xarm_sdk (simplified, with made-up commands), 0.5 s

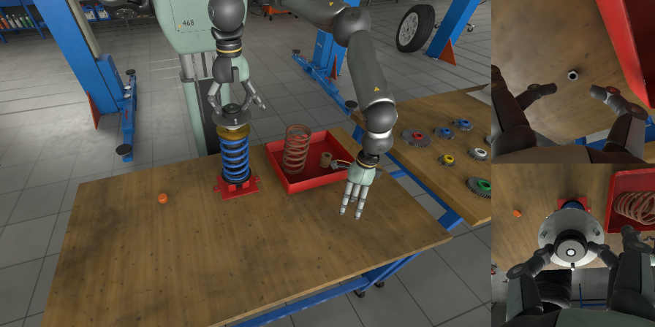R 444 2 340, 0 0 -100, 0 100 0, 50, tips 0 -38 145, 23 78 145, 0 29 147, -23 85 143. L 638 358 45, 0 0 -100, -78 62 1, 47, tips 0 33 129, 23 -103 129, 0 -31 130, -23 -103 129. Base. Camera 990 -126 686, -67 20 -72, 30 95 -2
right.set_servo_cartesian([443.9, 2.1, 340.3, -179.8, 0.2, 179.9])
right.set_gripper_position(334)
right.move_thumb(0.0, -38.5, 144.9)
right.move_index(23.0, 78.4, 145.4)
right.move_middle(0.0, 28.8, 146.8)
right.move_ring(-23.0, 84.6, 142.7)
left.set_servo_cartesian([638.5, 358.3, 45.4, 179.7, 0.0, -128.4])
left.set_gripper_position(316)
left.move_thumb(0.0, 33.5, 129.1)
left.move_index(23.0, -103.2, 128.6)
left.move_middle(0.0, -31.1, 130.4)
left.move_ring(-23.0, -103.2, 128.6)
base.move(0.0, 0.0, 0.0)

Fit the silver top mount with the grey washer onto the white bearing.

right.set_servo_cartesian([444.5, 2.2, 325.2, -179.7, 0.1, 179.9])
right.set_gripper_position(236)
right.move_thumb(0.0, -16.3, 140.0)
right.move_index(23.0, 78.4, 145.5)
right.move_middle(0.0, -1.5, 135.8)
right.move_ring(-23.0, 89.6, 139.2)
left.set_servo_cartesian([638.6, 358.1, 45.4, 179.7, 0.0, -128.4])
left.set_gripper_position(319)
left.move_thumb(0.0, 33.6, 129.0)
left.move_index(23.0, -103.4, 129.0)
left.move_middle(0.0, -31.4, 130.2)
left.move_ring(-23.0, -103.3, 128.9)
